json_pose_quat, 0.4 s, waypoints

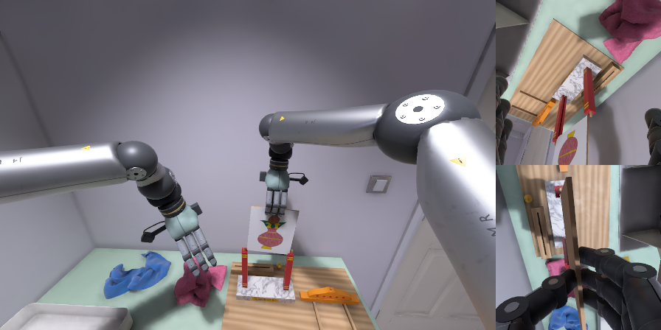R 602 -163 433, -13 8 -99, -97 19 15, 0, tips 0 -9 144, 23 6 147, 0 7 147, -23 7 146. L 531 82 385, 10 -28 -96, 95 33 0, 126, tips 0 76 145, 23 -74 147, 0 -74 147, -23 -74 147. Base. Camera 148 -13 782, 92 -12 -36, -13 -99 0
{"right": {"position": [0.602, -0.163, 0.433], "rotation": [0.025, 0.631, -0.772, -0.075], "gripper": 0.000, "thumb": [0.000, -0.009, 0.144], "index": [0.023, 0.006, 0.147], "middle": [0.000, 0.007, 0.147], "ring": [-0.023, 0.007, 0.146]}, "left": {"position": [0.531, 0.082, 0.385], "rotation": [0.121, 0.574, 0.805, -0.086], "gripper": 0.126, "thumb": [0.000, 0.076, 0.145], "index": [0.023, -0.074, 0.147], "middle": [0.000, -0.074, 0.147], "ring": [-0.023, -0.074, 0.147]}, "base": [0.000, 0.000, 0.000]}

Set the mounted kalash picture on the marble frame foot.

{"right": {"position": [0.606, -0.147, 0.415], "rotation": [0.055, 0.632, -0.772, -0.048], "thumb": [0.000, 0.013, 0.132], "index": [0.023, -0.008, 0.140], "middle": [0.000, -0.008, 0.140], "ring": [-0.023, -0.007, 0.140]}, "left": {"position": [0.531, 0.083, 0.385], "rotation": [0.120, 0.574, 0.806, -0.086]}}
